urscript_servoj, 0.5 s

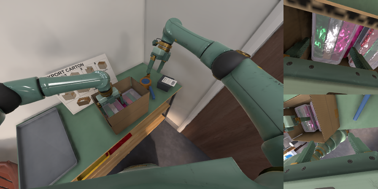R joints 90 19 -75 48 145 -121 38, 575 -135 300, -23 37 -90, 51 -74 -43, 90. L joints 85 30 -101 90 114 -87 119, 461 125 137, -11 -7 -99, 54 -84 0, 110. Torso joints 381. Base. Head -7 50. Camera 128 -9 634, 64 -8 -77, -12 -99 0
servoj([1.5648, 0.3388, -1.3020, 0.8444, 2.5240, -2.1161, 0.6673]) # right
rq_move(47) # right
servoj([1.4892, 0.5187, -1.7682, 1.5793, 1.9973, -1.5266, 2.0805]) # left
rq_move(0) # left
set_torso([0.381])
set_base([0.000, 0.000, 0.0000])
set_head([-0.1209, 0.8724])

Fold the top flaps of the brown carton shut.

servoj([1.5652, 0.3377, -1.3024, 0.8444, 2.5234, -2.1157, 0.6682]) # right
servoj([1.7108, 0.6355, -1.7053, 1.8047, 2.1613, -1.6760, 2.0740]) # left
rq_move(84) # left
set_base([0.000, 0.000, 0.0004])
set_head([-0.1183, 0.8720])
